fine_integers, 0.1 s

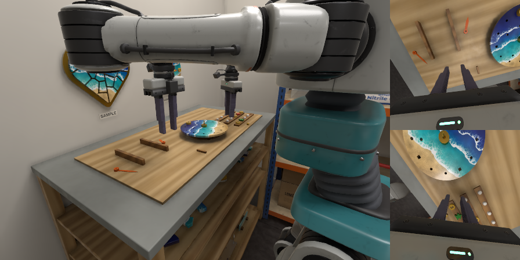R 480 -241 75, 1 0 -100, 87 -49 1, 34. L 460 180 121, 0 0 -100, -2 -100 0, 37. Base. Camera -15 566 334, 63 -69 -35, -75 -67 -2
47960,-24138,7509,27082,15868,164,3416,46001,17957,12131,31407,-249,29,3700,0,0,0

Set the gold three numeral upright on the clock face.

45715,-27637,6248,27092,15882,28,3416,45987,17954,12136,31421,-250,35,3700,-2,-6,-2
